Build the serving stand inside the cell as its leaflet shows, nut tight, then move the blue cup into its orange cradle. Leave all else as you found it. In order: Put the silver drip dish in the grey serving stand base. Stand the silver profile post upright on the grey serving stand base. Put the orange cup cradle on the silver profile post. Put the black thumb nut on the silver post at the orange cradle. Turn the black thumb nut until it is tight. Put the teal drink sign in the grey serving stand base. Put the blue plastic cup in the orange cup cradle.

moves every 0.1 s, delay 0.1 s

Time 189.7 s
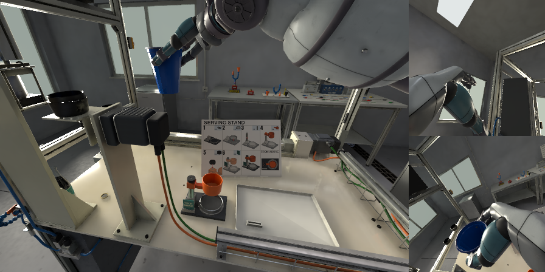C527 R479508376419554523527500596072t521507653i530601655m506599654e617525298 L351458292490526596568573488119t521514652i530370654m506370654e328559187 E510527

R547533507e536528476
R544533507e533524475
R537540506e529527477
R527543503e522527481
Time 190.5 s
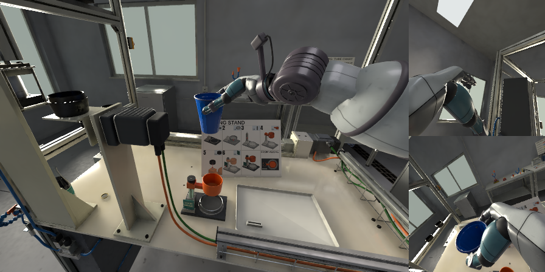C527 R505544379419554523527501596072t521507653i530601655m506599654e636549283 L351458292490526596568573488119t521514652i530370654m506370654e328559187 E510527

R506557499e506532490
R505556499e505531490
R505555499e504530490
R505550499e503528490
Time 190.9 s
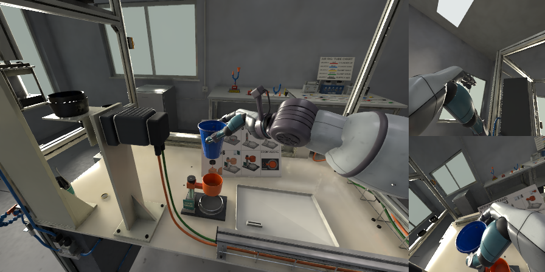C527 R507567378419553523527501596072t521507653i530601655m506599654e639562278 L351458292490526596568573488119t521514652i530370654m506370654e328558187 E510527

R504539499e502522492
R503525499e500515495
R501512500e500506498
hold
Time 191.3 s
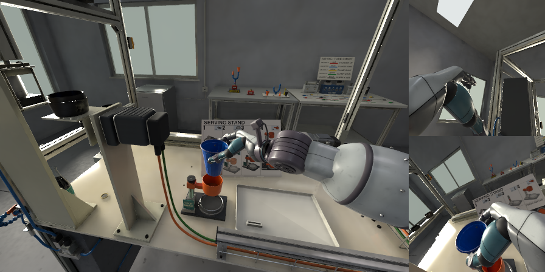C527 R509582378419553523527501596072t521507653i530601655m506599654e639568276 L351458292490526596568573488119t521514652i530370654m506370654e328558187 E510527

R500500500t501511500
hold
hold
R500503500
R500506501499500501500
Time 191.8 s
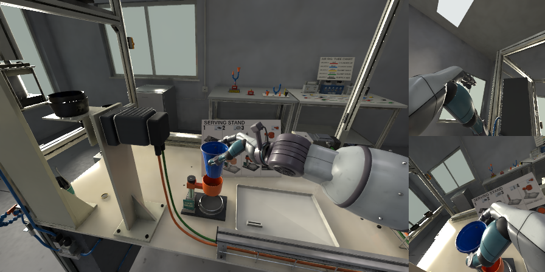C527 R509582378419553523527501596072t521507653i530601655m506599654e640569276 L351458292490526596568573488119t521514652i530370654m506370654e328558187 E510527

R499512501498500503500
R499515501498500504500
R500519500
R500519500500500502500
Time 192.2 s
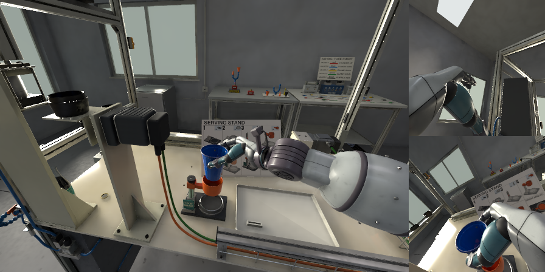C527 R508587378417551521527504596072t521507653i530601655m506599654e639573275 L351458292490526596568573488119t521514652i530370654m506370654e328558187 E510527

R500518500
R500518501e499508498
R500516500
R500515500
